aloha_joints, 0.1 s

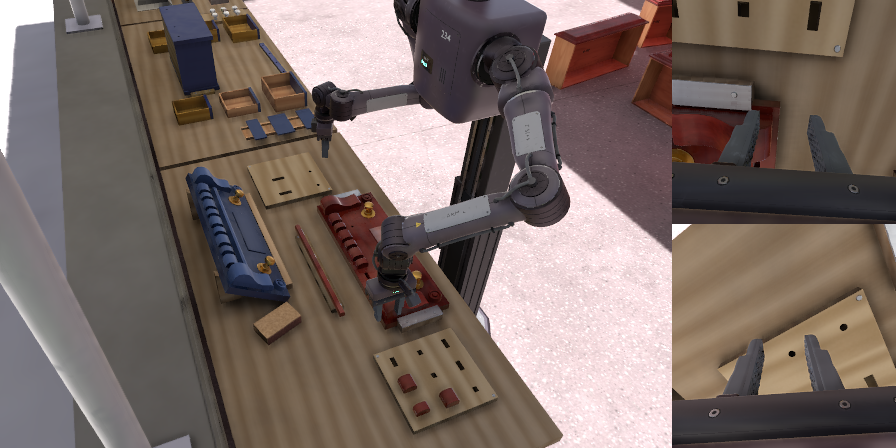R joints -21 1 8 113 64 -94 -44, 291 -339 104, 0 0 -100, 44 90 0, 37. L joints 54 64 -89 94 -59 -17 25, 392 338 89, -1 -1 -100, 100 0 -1, 44. Torso joints 945. Base. Camera 827 1035 1137, -28 -68 -68, -93 38 1
[0.936, 1.116, -1.550, 1.648, -1.027, -0.297, 0.439, 0.40, -0.368, 0.022, 0.136, 1.964, 1.111, -1.645, -0.771, 0.34, 0.945, 0.000, 0.000, 0.000]

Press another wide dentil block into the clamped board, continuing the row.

[0.971, 1.181, -1.582, 1.536, -0.989, -0.193, 0.294, 0.40, -0.367, 0.020, 0.137, 1.962, 1.111, -1.643, -0.773, 0.34, 0.946, 0.000, 0.000, 0.000]
